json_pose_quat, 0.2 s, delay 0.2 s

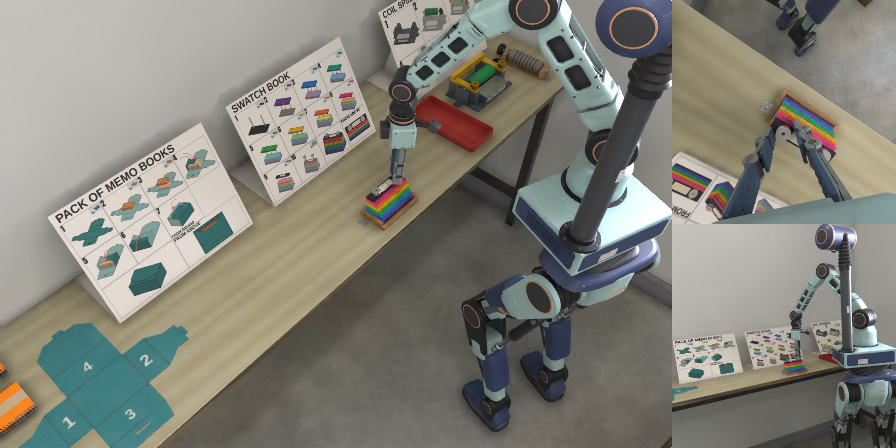R 374 323 99, 0 1 -100, -93 37 0, 34. Base. Camera -642 998 1292, 59 -29 -76, -45 -89 -1
{"arm": {"position": [0.374, 0.323, 0.099], "rotation": [0.004, -0.561, 0.828, 0.003], "gripper": 0.034}, "base": [0.000, 0.000, 0.000]}

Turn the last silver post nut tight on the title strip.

{"arm": {"position": [0.375, 0.323, 0.099], "rotation": [0.003, -0.863, 0.506, 0.003]}}
